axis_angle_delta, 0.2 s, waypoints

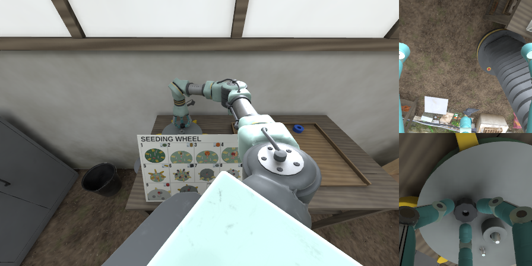R 546 -459 893, 0 0 -100, -78 62 0, 34, tips 0 -25 147, 22 12 146, -22 13 147. L 496 189 1209, 0 0 -100, 0 -100 0, 142, tips 0 82 147, 71 -41 147, -71 -41 147. Base. Head -50 46. Camera 79 -63 1445, 44 -53 -72, -77 -64 0

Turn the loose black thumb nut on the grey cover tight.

right position: 0.0 0.0 0.0; rotation: 0.00 0.00 1.00 40.5; gripper: 3.4; thumb: 0.0 0.1 0.0; index: 0.0 0.0 0.0; middle: 0.0 0.0 0.0
left position: 0.0 0.0 0.0; rotation: -0.67 -0.74 -0.03 0.1
base: 0.0 0.0 0.0
head: 0.2 -0.1
